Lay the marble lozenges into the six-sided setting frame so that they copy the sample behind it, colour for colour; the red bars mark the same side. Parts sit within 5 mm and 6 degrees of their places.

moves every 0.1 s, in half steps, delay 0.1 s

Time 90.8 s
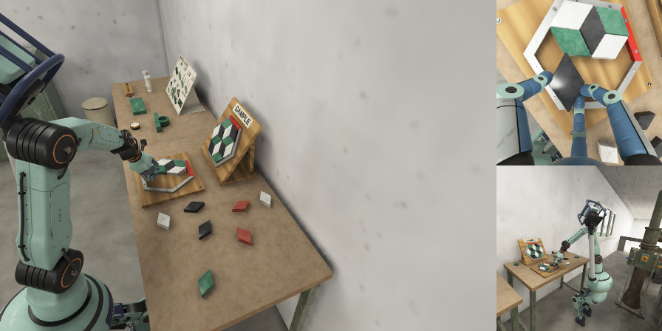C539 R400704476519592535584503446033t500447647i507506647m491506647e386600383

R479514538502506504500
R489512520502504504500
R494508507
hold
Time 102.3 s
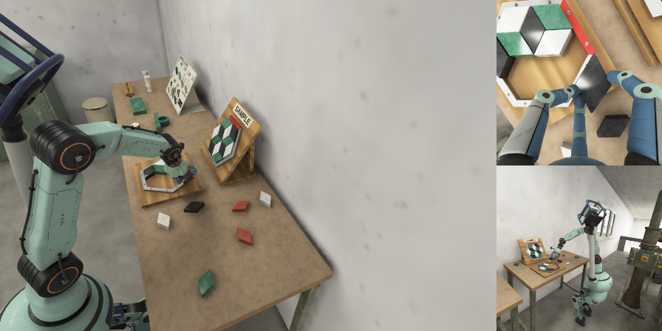C539 R433703469497592539580526445032t500492646i547527646m492505646e396601378

R477512556500492511500
R484514538501494508500
R493512518
R496508506501498502500
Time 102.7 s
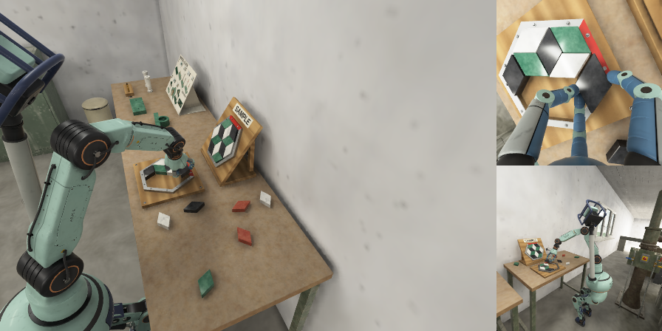C539 R428706481489592538580531449032t500492646i547527646m492505646e400607389

hold
hold
hold
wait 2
R498504501501502502500
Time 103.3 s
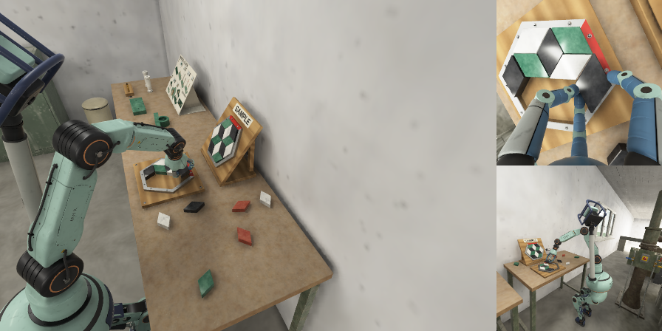C539 R428707481488592538581531450032t500492646i547527646m492505646e400607389

R496508502501504502500
R496508502
R496508502
R498512501
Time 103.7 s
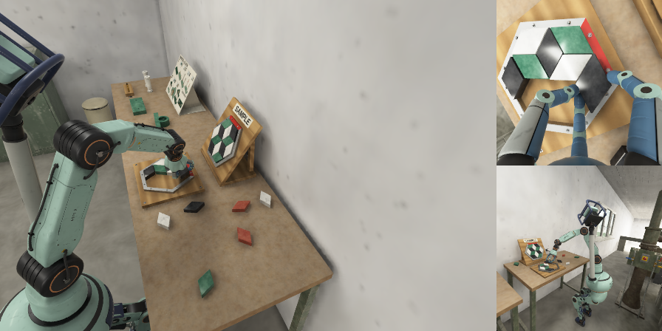C539 R427709481488591539579532448032t500492646i547527646m492505646e400607390

R500514500
R502516499
R500516500
R500510500
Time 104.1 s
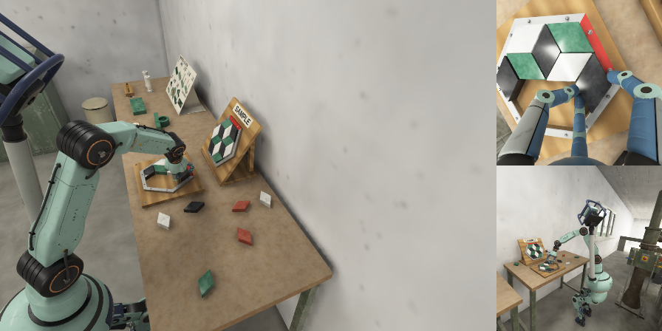C539 R427712481488591539579532448032t500492646i547527646m492505646e401608391

R503504501
R504502500
R504502500
hold
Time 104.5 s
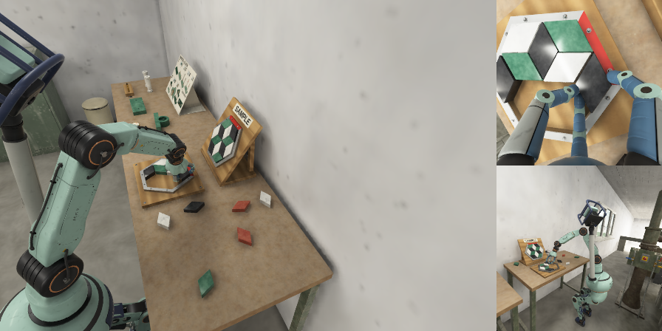C539 R428713481488591539579532448032t500492646i547527646m492505646e402609392

hold
Rt500495499i508505500m496502500
Ri510506499
Rt500495499i510506499m496503500
Rt500493500i505503499m496503499
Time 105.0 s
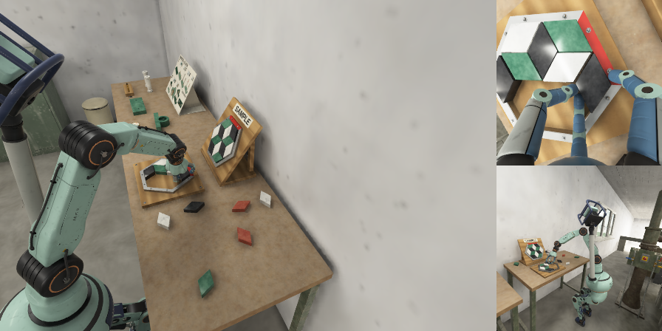C539 R428713481488591539579532448042t500488645i554531646m489506646e402609392

R500502500t500496501i499500501m497504500
Rt500499501i497498501m499502500
Rm500500501
Rt500502501
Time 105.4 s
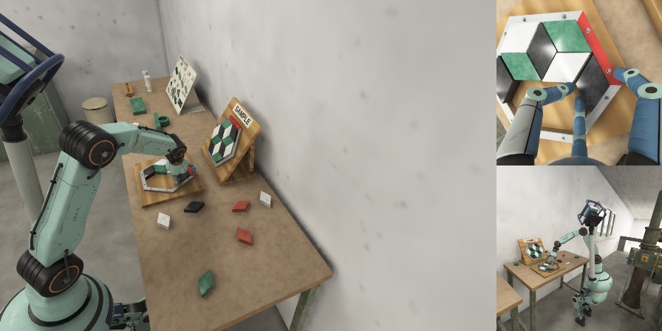C539 R428713481488591539579532448049t500483646i555532646m486509646e402609392

Rm501498500
Rt500501500m501499500
Rt500499500
Rt500499500
R500496500
R500484500
